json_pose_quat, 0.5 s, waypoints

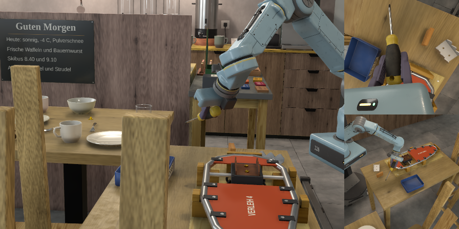R 617 118 152, 11 -58 -81, -97 -23 3, 30. Base. Camera 1077 1417 445, -25 -95 -21, -97 25 2
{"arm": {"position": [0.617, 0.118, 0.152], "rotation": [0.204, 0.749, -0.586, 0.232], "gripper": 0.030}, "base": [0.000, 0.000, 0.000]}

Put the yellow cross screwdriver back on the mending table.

{"arm": {"position": [0.632, 0.045, 0.053], "rotation": [0.216, 0.784, -0.424, 0.399], "gripper": 0.000}, "base": [0.000, 0.001, 0.000]}
